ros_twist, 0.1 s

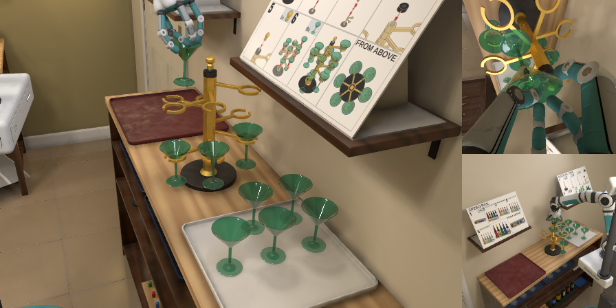R 588 120 1267, 38 -32 -87, 66 -57 49, 13, tips 0 -6 146, 43 -15 147, 11 15 147, -11 15 147, -47 -15 147. Base. Camera 417 -1045 1587, 21 85 -49, 97 -23 4

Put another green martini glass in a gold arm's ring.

twist: {linear: {x: 0.153, y: 0.142, z: -0.036}, angular: {x: 0.16, y: -0.08, z: -0.11}}
gripper: {position: 0.013}
thumb: {thumb_x: 0.000, thumb_y: 0.000, thumb_z: 0.000}
index: {index_x: 0.000, index_y: 0.000, index_z: 0.000}
middle: {middle_x: 0.000, middle_y: 0.000, middle_z: 0.000}
ring: {ring_x: 0.000, ring_y: 0.000, ring_z: 0.000}
little: {little_x: 0.000, little_y: 0.000, little_z: 0.000}
cmd_vel: {linear: {x: 0.000, y: 0.000}, angular: {z: 0.00}}
